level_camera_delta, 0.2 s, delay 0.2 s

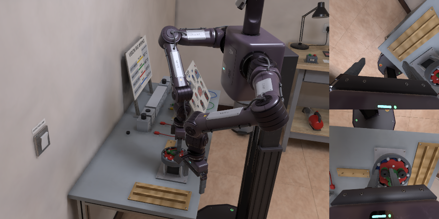R 101 933 1371, -1 100 -1, -7 -1 -100, 29. L 145 898 1075, 1 100 1, -47 0 88, 109. Base. Camera 1069, 1 47 88, 100 -3 0

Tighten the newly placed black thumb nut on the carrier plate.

R499501500500500500471 L500500500
